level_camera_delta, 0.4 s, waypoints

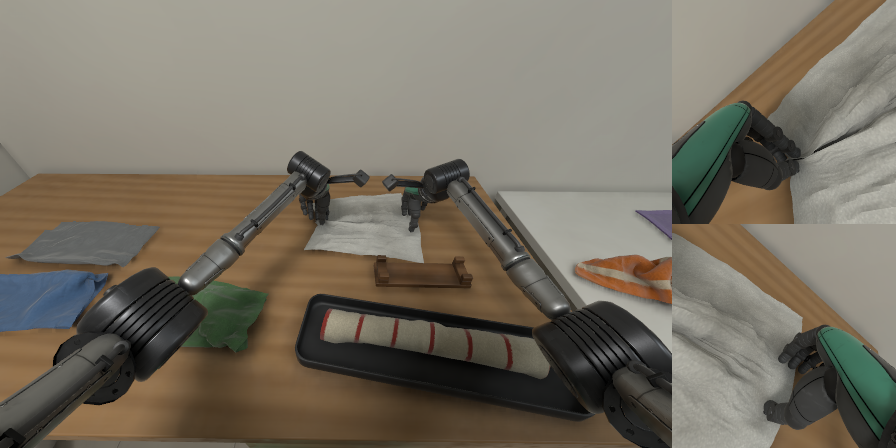R 196 462 556, 0 100 1, 0 -1 100, 50, tips 15 14 124, 21 79 125, 4 79 125, -13 80 122, -28 82 110. L -37 450 552, -1 100 0, 0 0 -100, 0, tips 16 -34 125, 26 -46 124, 5 -49 126, -13 -47 122, -28 -49 110. Base. Head 0 35. Camera 1337, 0 65 76, 100 0 0

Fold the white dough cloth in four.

R500505500500500500499t501500500i500499500m501500501r500499500l500499500 L499510494501500500500t501473489i494511494m500507496r500500500l500500500 B500500500 E500500
